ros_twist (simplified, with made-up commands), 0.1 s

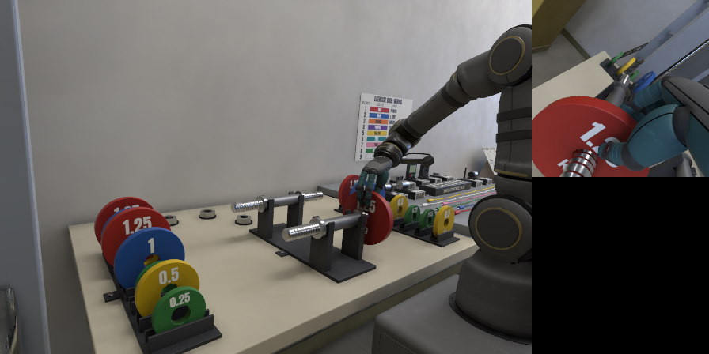R 326 22 132, -1 27 -96, -5 96 27, 11, tips 12 26 105, 20 49 106, 5 49 106. Base. Camera -93 608 301, 80 -57 -18, -57 -82 4

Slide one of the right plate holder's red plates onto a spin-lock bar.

twist: {linear: {x: -0.004, y: 0.032, z: -0.001}, angular: {x: 0.00, y: 0.00, z: 0.00}}
gripper: {position: 0.000}
thumb: {thumb_x: 0.000, thumb_y: 0.000, thumb_z: 0.000}
index: {index_x: 0.000, index_y: 0.000, index_z: 0.000}
middle: {middle_x: 0.000, middle_y: 0.000, middle_z: 0.000}
cmd_vel: {linear: {x: 0.000, y: 0.000}, angular: {z: 0.00}}
